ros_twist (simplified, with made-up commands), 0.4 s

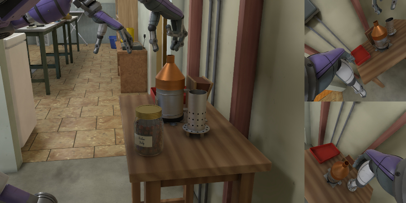R 490 234 231, -1 -1 -100, 92 38 -1, 43, tips 15 18 124, 24 75 126, 6 77 125, -10 40 66. L 335 482 184, 0 0 -100, -100 0 0, 96, tips 15 12 123, 21 -106 124, 4 -106 125, -13 -107 122. Base. Camera 385 -576 343, 8 95 -32, 100 -8 0

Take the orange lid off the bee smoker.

right_twist: {linear: {x: 0.049, y: 0.097, z: -0.032}, angular: {x: 0.00, y: -0.02, z: 0.24}}
right_gripper: {position: 0.036}
right_thumb: {thumb_x: 0.000, thumb_y: 0.014, thumb_z: -0.003}
right_index: {index_x: 0.000, index_y: -0.007, index_z: -0.003}
right_middle: {middle_x: 0.000, middle_y: -0.006, middle_z: -0.003}
right_ring: {ring_x: 0.000, ring_y: 0.000, ring_z: -0.002}
left_twist: {linear: {x: 0.000, y: 0.000, z: 0.000}, angular: {x: 0.00, y: 0.00, z: 0.00}}
left_gripper: {position: 0.096}
left_thumb: {thumb_x: 0.000, thumb_y: 0.000, thumb_z: 0.000}
left_index: {index_x: 0.000, index_y: 0.000, index_z: 0.000}
left_middle: {middle_x: 0.000, middle_y: 0.000, middle_z: 0.000}
left_ring: {ring_x: 0.000, ring_y: 0.000, ring_z: 0.000}
cmd_vel: {linear: {x: 0.000, y: 0.000}, angular: {z: 0.000}}
